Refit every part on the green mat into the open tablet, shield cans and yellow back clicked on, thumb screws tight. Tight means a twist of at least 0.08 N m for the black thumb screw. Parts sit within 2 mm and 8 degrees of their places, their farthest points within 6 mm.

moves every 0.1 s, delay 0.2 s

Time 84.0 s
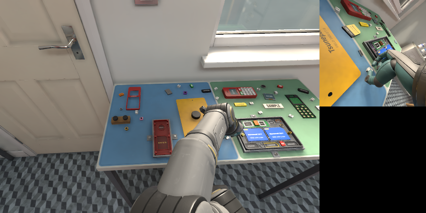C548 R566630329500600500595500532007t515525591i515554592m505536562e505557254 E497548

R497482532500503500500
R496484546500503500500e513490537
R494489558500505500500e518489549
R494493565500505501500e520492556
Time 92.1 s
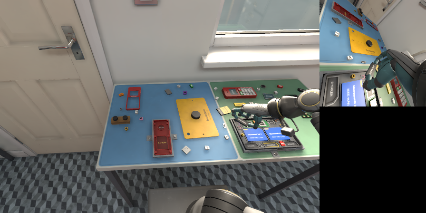C548 R579619337494600506420492559025t513514591i513565591m505538553e596586244 E497548

R513508466499459502500
R510511471499465502500
R507513480498476501500
R504513489498486500500
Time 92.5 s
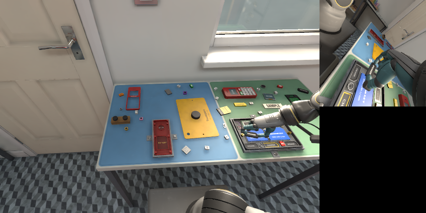C548 R583621324491600503401490512025t513514591i513565591m505538553e600594248 E497548

R502509495
R501505499
hold
hold
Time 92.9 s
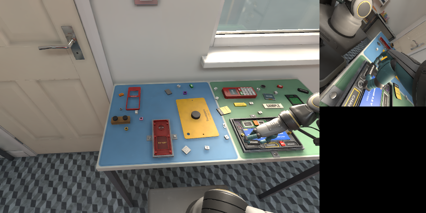C548 R584625320490599500401490495025t513514591i513565591m505538553e601597249 E497548

hold
hold
hold
R499500501
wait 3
R499502501
R499505500500500501500
R499507500
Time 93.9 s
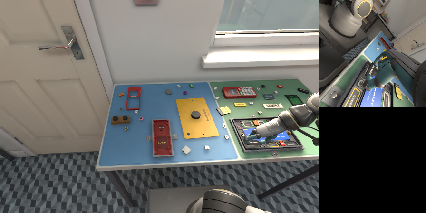C548 R584625320490600499401490495025t513514591i513565591m505538553e601597250 E497548

R500506500
R500505501
R500504501e501506499
R500503501
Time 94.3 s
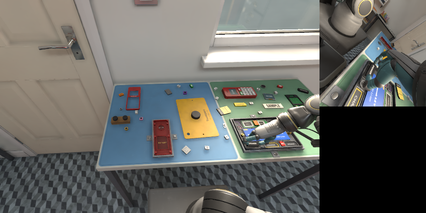C548 R584627320489599499401489495025t513514591i513565591m505538553e601598249 E497548

R500502500
hold
R501501499
R502501499
